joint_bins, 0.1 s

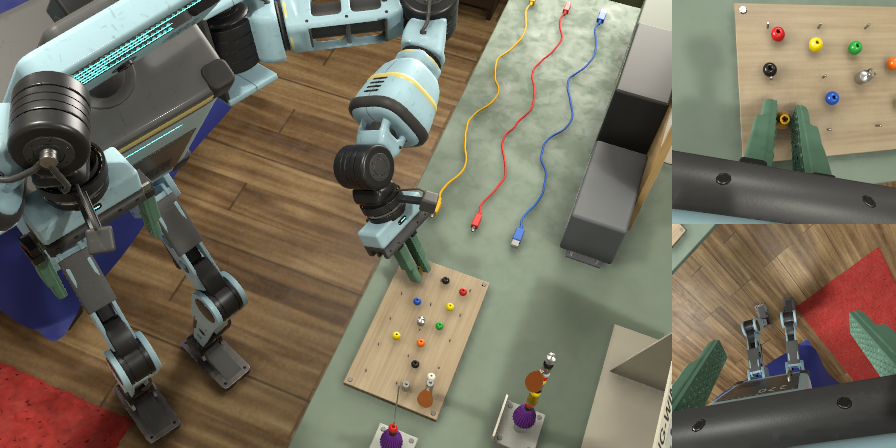R joints 169 28 -94 79 130 -115 59, 439 -164 407, 0 0 -100, 0 -100 0, 110. L joints 135 58 -114 128 -128 72 89, 522 274 30, 56 10 -82, 17 -98 0, 15. Torso joints 358. Base. Camera 982 -297 1142, -45 38 -81, 66 75 -1

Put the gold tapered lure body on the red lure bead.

128 128 128 128 128 128 128 255 134 124 128 126 135 129 128 22 128 128 128 128
